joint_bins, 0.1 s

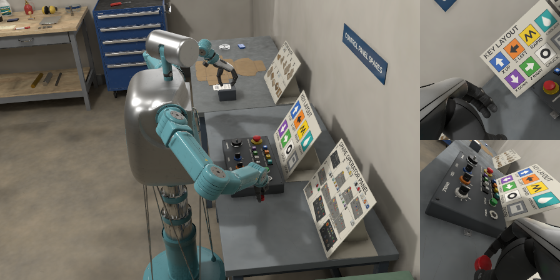R joints 64 67 -93 115 75 -32 -14, 376 -225 92, 0 0 -100, 49 87 -1, 12, tips 15 27 124, 16 65 126, 7 44 67. L joints 110 114 -92 139 79 -70 26, 309 424 318, 0 0 -100, -100 -1 0, 38, tips 15 -20 124, 24 -73 126, 6 -74 125. Torso joints 415. Base. Camera 124 -1700 1304, 3 85 -53, 100 -7 -6

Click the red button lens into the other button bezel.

128 114 131 124 118 121 143 0 128 128 128 128 128 128 128 128 128 128 128 128 128 128 128 128 102 128 128 128 128 128 128 128 128 128 128 128 128 128
